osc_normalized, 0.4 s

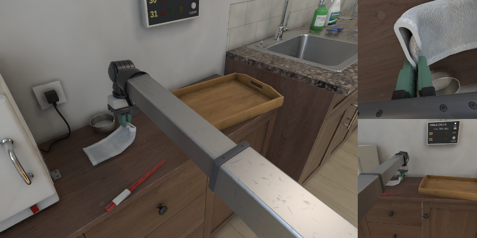R 1126 -14 67, 0 14 -99, 0 99 14, 7. Camera 487 239 530, 65 -50 -57, -63 -78 -3

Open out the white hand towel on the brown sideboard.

[0.002, -0.279, -0.204, 0.000, 0.000, 0.000, 0.89]
